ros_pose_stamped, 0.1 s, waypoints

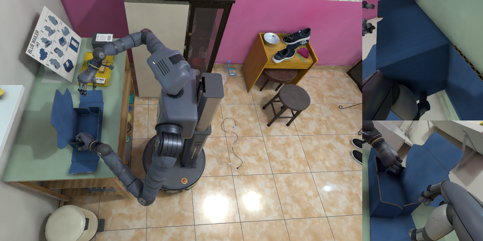R 537 -169 141, 17 33 -93, 47 80 37, 55, tips 15 6 124, 23 76 125, 6 77 125, -10 40 66, -21 39 60. L 578 124 50, 90 18 -40, -19 98 0, 0, tips 18 -36 106, 20 -50 104, 6 -46 62, -10 -43 55, -22 -42 50. Base. Camera 88 562 1184, -8 -47 -88, -100 1 8
right_pose: {position: {x: 0.5366, y: -0.1688, z: 0.1410}, orientation: {x: 0.255, y: 0.948, z: 0.185, w: 0.041}}
right_gripper: {position: 0.0554}
right_thumb: {thumb_x: 0.0153, thumb_y: 0.0064, thumb_z: 0.1245}
right_index: {index_x: 0.0235, index_y: 0.0763, index_z: 0.1254}
right_middle: {middle_x: 0.0060, middle_y: 0.0773, middle_z: 0.1251}
right_ring: {ring_x: -0.0097, ring_y: 0.0404, ring_z: 0.0658}
right_little: {little_x: -0.0211, little_y: 0.0389, little_z: 0.0597}
left_pose: {position: {x: 0.5775, y: 0.1236, z: 0.0500}, orientation: {x: -0.080, y: 0.833, z: 0.055, w: 0.545}}
left_gripper: {position: 0.0000}
left_thumb: {thumb_x: 0.0176, thumb_y: -0.0356, thumb_z: 0.1064}
left_index: {index_x: 0.0198, index_y: -0.0500, index_z: 0.1044}
left_middle: {middle_x: 0.0061, middle_y: -0.0464, middle_z: 0.0624}
left_ring: {ring_x: -0.0103, ring_y: -0.0426, ring_z: 0.0555}
left_little: {little_x: -0.0222, little_y: -0.0422, little_z: 0.0504}
base: {forward: 0.0000, left: 0.0000, turn_left: 0.000}

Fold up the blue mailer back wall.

right_pose: {position: {x: 0.5428, y: -0.1863, z: 0.1357}, orientation: {x: 0.210, y: 0.955, z: 0.207, w: 0.036}}
right_gripper: {position: 0.0445}
right_thumb: {thumb_x: 0.0153, thumb_y: 0.0139, thumb_z: 0.1247}
right_index: {index_x: 0.0235, index_y: 0.0746, index_z: 0.1253}
right_middle: {middle_x: 0.0060, middle_y: 0.0701, middle_z: 0.1251}
right_ring: {ring_x: -0.0097, ring_y: 0.0395, ring_z: 0.0646}
right_little: {little_x: -0.0208, little_y: 0.0388, little_z: 0.0597}
left_pose: {position: {x: 0.5789, y: 0.1253, z: 0.0450}, orientation: {x: -0.083, y: 0.830, z: 0.057, w: 0.549}}
left_thumb: {thumb_x: 0.0203, thumb_y: -0.0538, thumb_z: 0.0942}
left_index: {index_x: 0.0219, index_y: -0.0408, index_z: 0.0992}
left_middle: {middle_x: 0.0062, middle_y: -0.0454, middle_z: 0.0623}
left_ring: {ring_x: -0.0106, ring_y: -0.0420, ring_z: 0.0558}
left_little: {little_x: -0.0216, little_y: -0.0417, little_z: 0.0509}
base: {forward: 0.0000, left: 0.0000, turn_left: -0.001}
